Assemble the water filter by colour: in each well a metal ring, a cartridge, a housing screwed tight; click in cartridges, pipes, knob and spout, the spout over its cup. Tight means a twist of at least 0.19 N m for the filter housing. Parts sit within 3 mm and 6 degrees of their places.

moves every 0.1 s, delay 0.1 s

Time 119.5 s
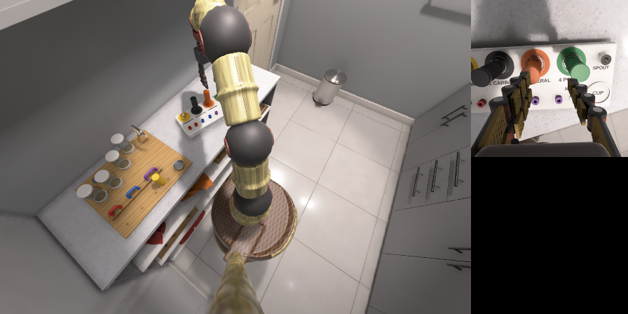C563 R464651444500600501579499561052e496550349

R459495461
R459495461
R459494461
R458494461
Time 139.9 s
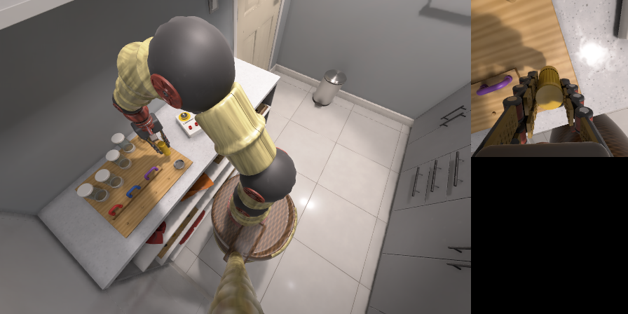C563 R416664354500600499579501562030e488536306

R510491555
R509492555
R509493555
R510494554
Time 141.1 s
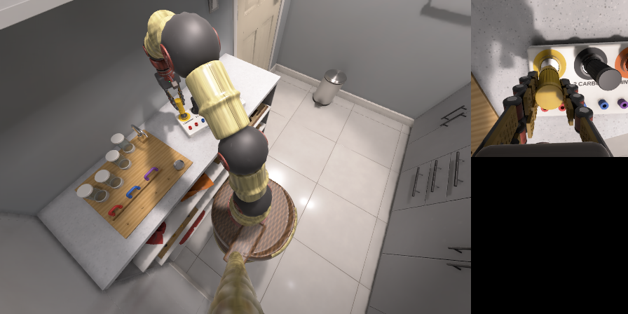C563 R426661415501600499579500562030e481548337

R500500498
R500498498
hold
hold
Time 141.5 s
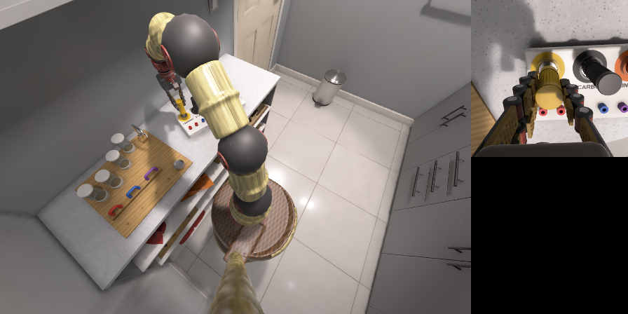C563 R426663416501600500579499562030e480549338

hold
R500498497
R499498497
hold
hold
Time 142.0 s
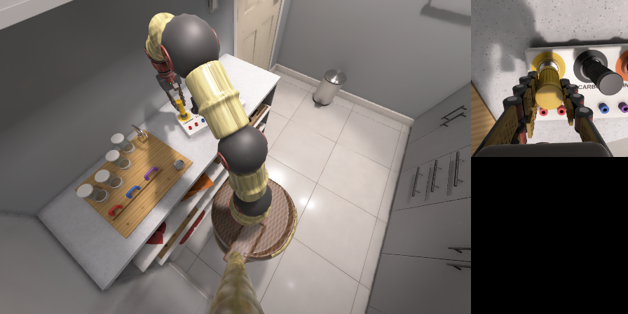C563 R426663415501600500579499562030e480549338

hold
R501502498
R501505498501500500500
R501507498
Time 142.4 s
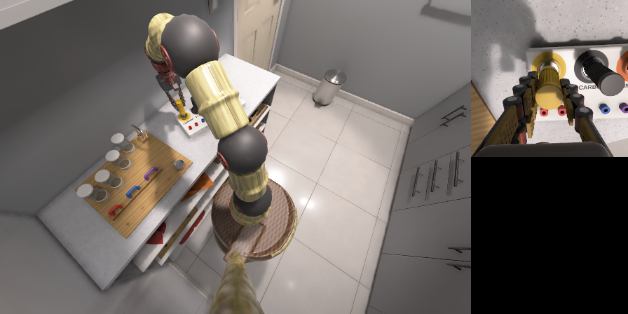C563 R426664415501600500579499562030e480549338

R500505499
R500505499
R500504499
hold
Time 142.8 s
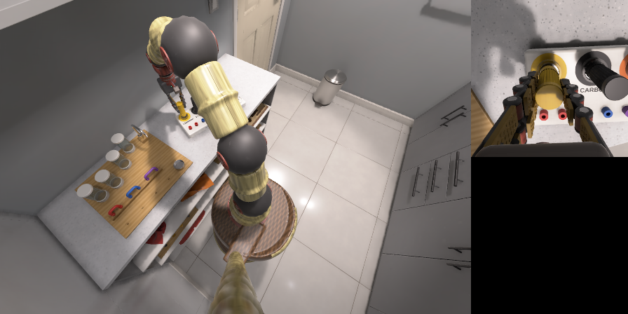C563 R426667415501600501579499562030e480550338

hold
R501503499
R501506499
R501509498
R501511498
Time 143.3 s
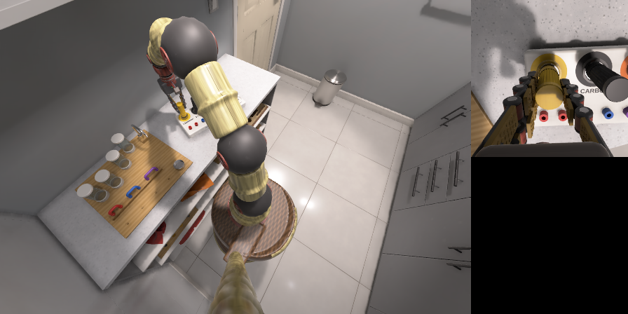C563 R425668416501600501579499562030e479550339

R501511498
R501514498
R501516499
R501518499
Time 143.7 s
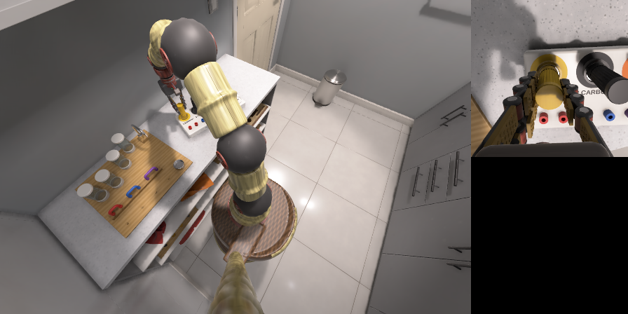C563 R425670416501600502579499562030e478551340

R501515499
R501514498
R501510498
R501505498
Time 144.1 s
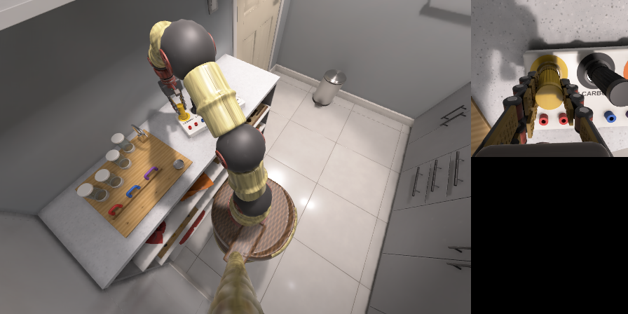C563 R424671417501600501579499562030e477552342

R501500498
R501496498
R501495498
hold
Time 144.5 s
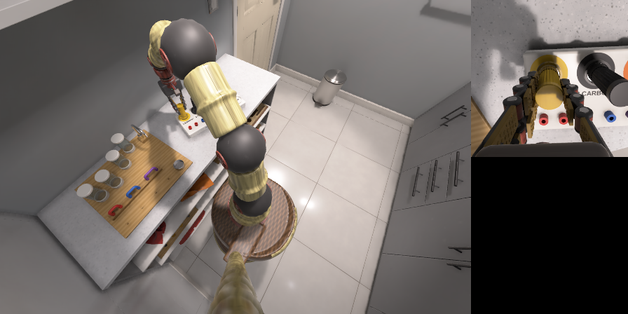C563 R425670415501600501579499562030e478551340

hold
R501497498500500500518
R501498498
R501499498
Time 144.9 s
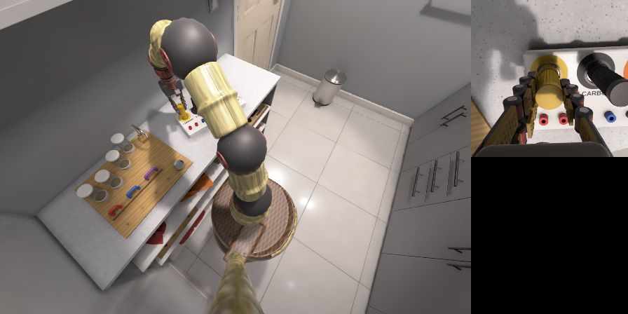C563 R426670415501600501579499562030e479551339

hold
hold
hold
hold
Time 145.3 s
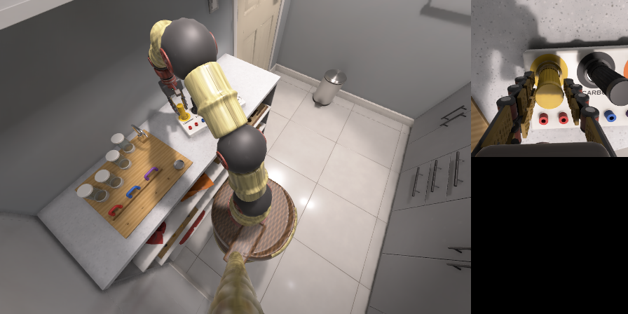C563 R426671415501600501579499562045e479551339

hold
R500498499
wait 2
R501491499
R501482499
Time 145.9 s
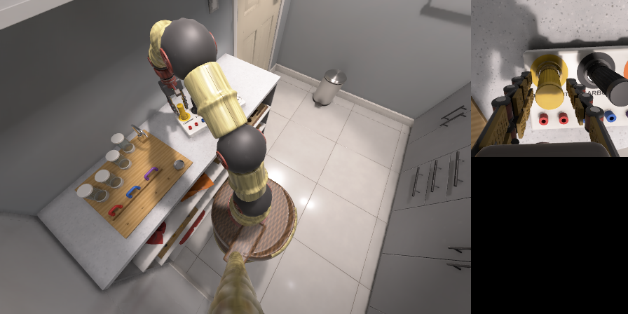C563 R426670415501600501579499562048e479551339

R500471499
R499467497500500500526
R492470493
R483476487500499500500
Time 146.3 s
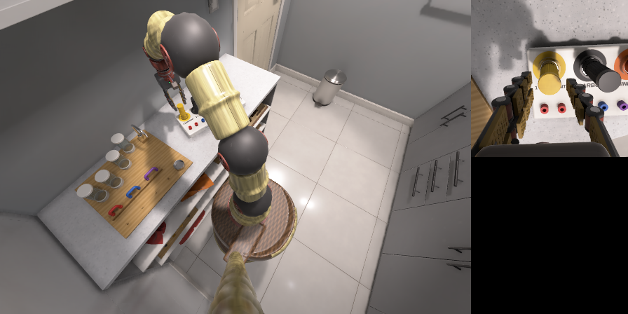C563 R425659415501600501579499562048e481548337

R471483478500497500500
R461486470500495500500
R455488465500495500500
R454488465499495500500
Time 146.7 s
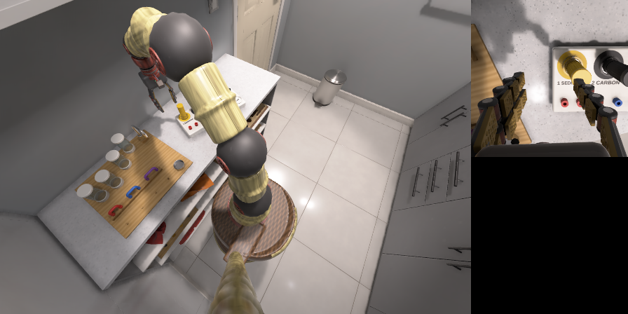C563 R412653405501600501576499565073e478546332

R454489465499495501500
R454490465499494501500
R454490465500494501500
R454491466500494501500
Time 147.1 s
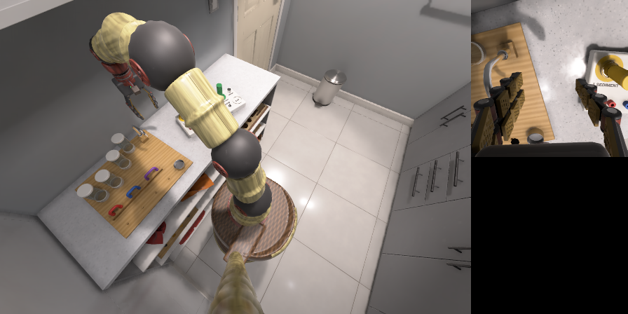C563 R393649391501600501570499571074e470546327

R455493465499495501500
R455495465499496501500
R454500466499496501500
R455504467500495501500
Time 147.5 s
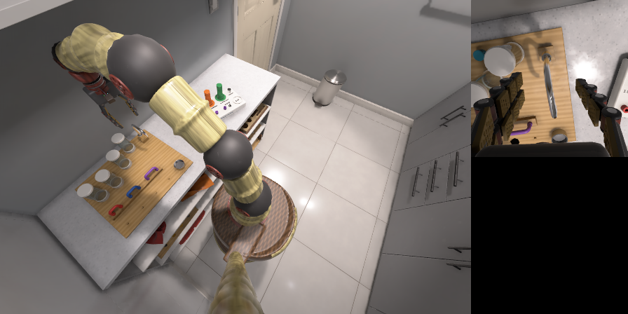C563 R374647377501600500565499576074e461549323

R461511471500495501500
R469515476499496501500
R483516486499498501500
R494514495
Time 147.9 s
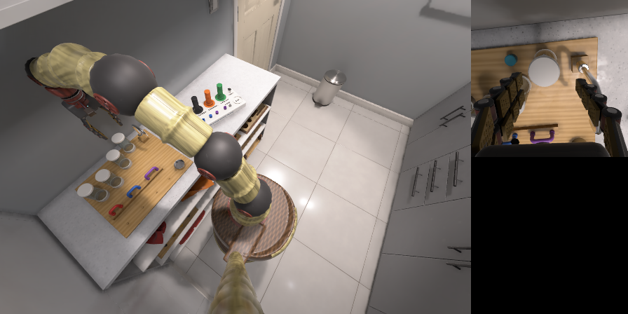C563 R358652365501600500560499580074e451555320

R501508499
hold
hold
hold
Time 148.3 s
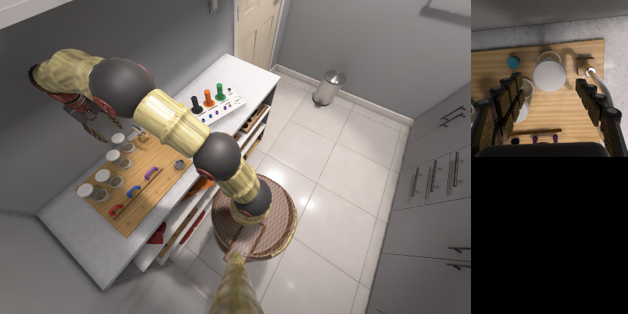C563 R357655364500600500560500580074e449557320

hold
R503499502
hold
hold
hold
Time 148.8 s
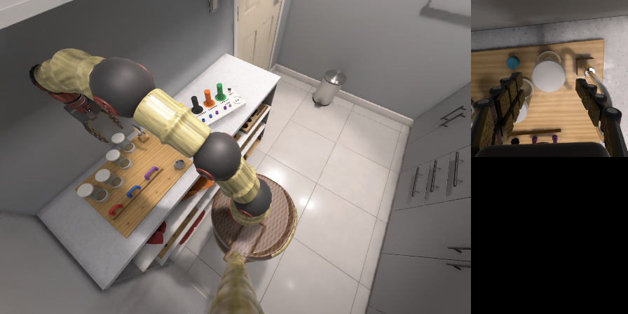C563 R358656365500600500560500580074e449557320

R501505501
R500513501
R500524501
R500531501
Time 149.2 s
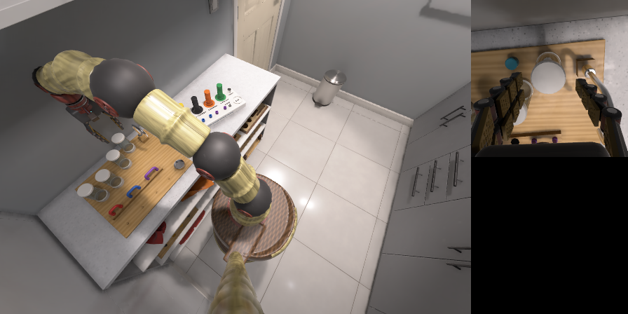C563 R357659365500600500560500580074e448558321

R501533500
R502530500501500501474
R502522500
R502513500
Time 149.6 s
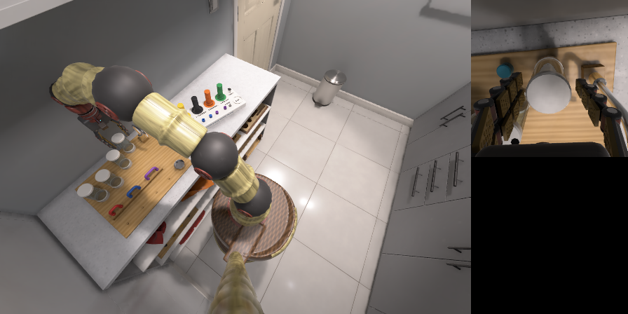C563 R357672365500600500560500580074e445563322

R502505500500500500500
hold
hold
hold
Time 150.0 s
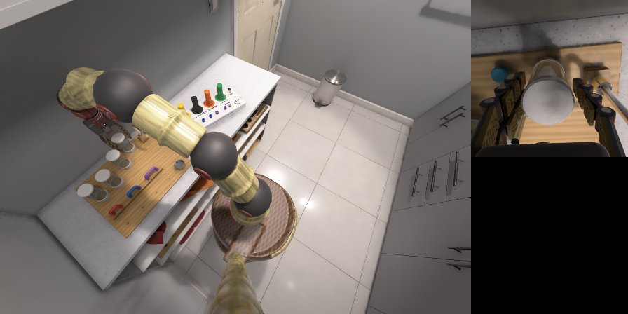C563 R357676365500600501560500580062e444564322

hold
R501497500
R501491500
R501485500500500500490
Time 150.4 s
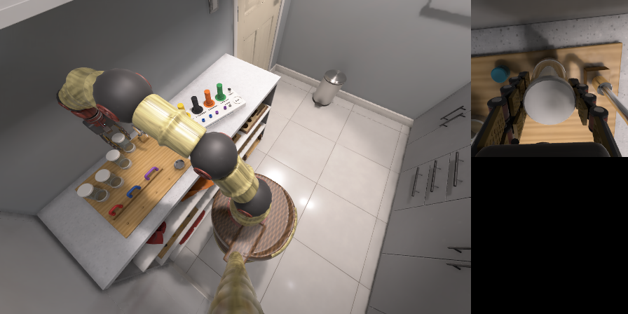C563 R357676365500600500560500580054e444564322

R501481500
R502483500
R502489501
hold
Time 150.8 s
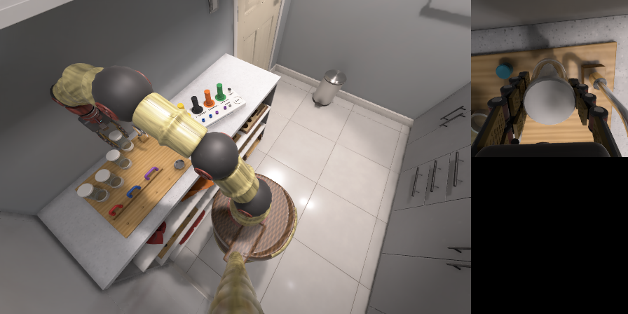C563 R357670365500600501560500580054e446562322

hold
R501498500
hold
hold
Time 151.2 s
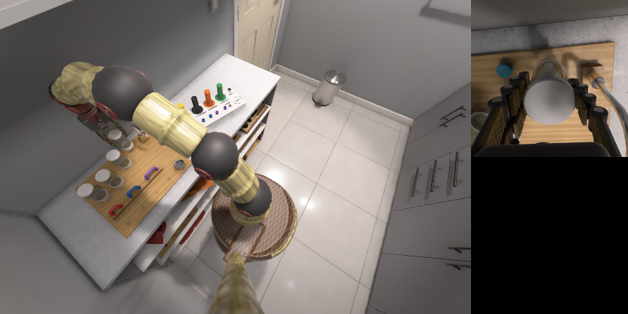C563 R357670365500600500560500580054e446562322

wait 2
R503491500
R507482499
R514470497500497501500
R521462495500494500500
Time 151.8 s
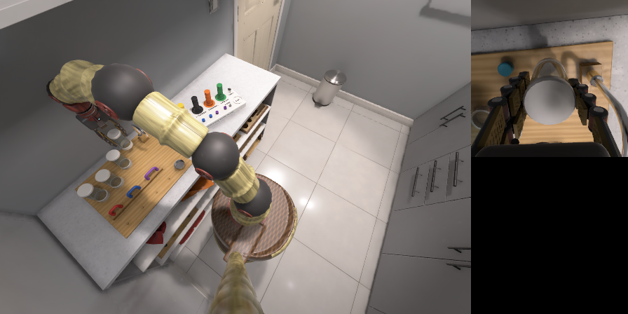C563 R358667365500600501560499580054e448560321

R528454494500492500500
R532452493499492499500
R535452493499491499500
R536454493499490499500
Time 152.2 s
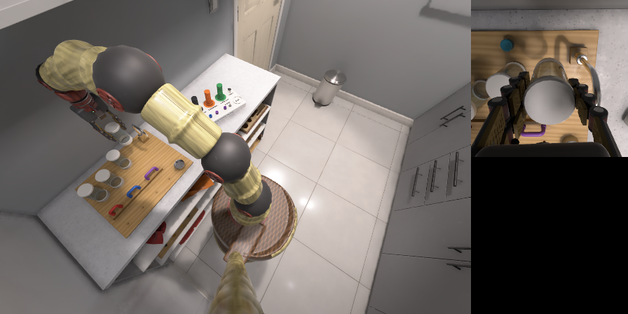C563 R368650363499600501552500585054e459549317

R540458492500490499500
R544465491500490499500
R546479494500489499500
R546491499499490499500
